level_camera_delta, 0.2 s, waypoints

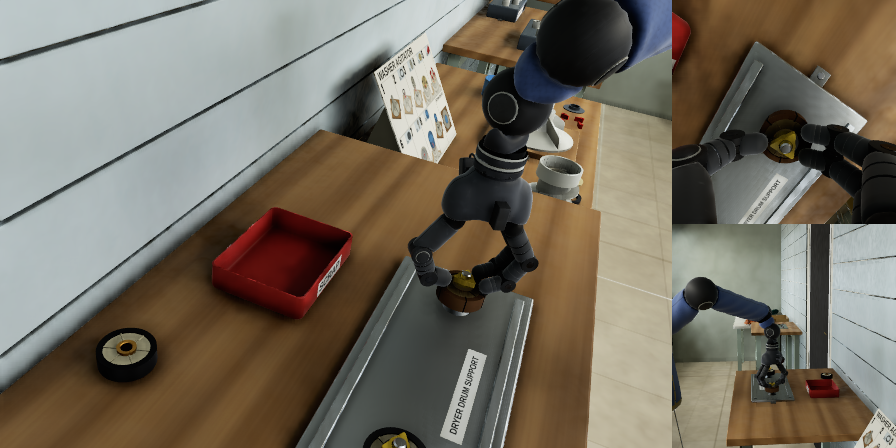R 234 484 631, 0 100 0, 99 0 13, 35, tips 0 -30 158, 15 28 159, -15 28 159. Camera 536, 7 54 84, 99 -13 0

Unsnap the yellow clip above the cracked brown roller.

R501501499500499500499t500502501i500498501m500498501
